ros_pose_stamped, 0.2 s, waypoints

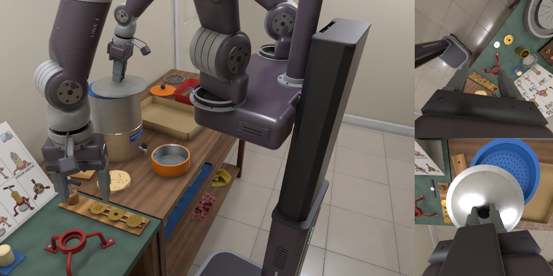R 564 13 1127, 21 9 -97, 37 -93 0, 27. L 166 506 1149, 0 0 -100, 80 60 1, 66. Base. Camera -257 784 1579, 42 -73 -54, -85 -52 3
right_pose: {position: {x: 0.5637, y: 0.0133, z: 1.1274}, orientation: {x: -0.975, y: -0.187, z: -0.114, w: 0.024}}
right_gripper: {position: 0.0270}
left_pose: {position: {x: 0.1664, y: 0.5064, z: 1.1489}, orientation: {x: 0.449, y: 0.893, z: 0.003, w: 0.001}}
left_gripper: {position: 0.0657}
base: {forward: 0.0000, left: 0.0000, turn_left: 0.000}

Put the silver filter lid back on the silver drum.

right_pose: {position: {x: 0.6104, y: -0.0102, z: 1.1266}, orientation: {x: -0.981, y: -0.156, z: -0.118, w: 0.016}}
right_gripper: {position: 0.0211}
left_pose: {position: {x: 0.1666, y: 0.5065, z: 1.1488}, orientation: {x: 0.449, y: 0.893, z: 0.003, w: 0.000}}
base: {forward: -0.0001, left: 0.0000, turn_left: 0.000}
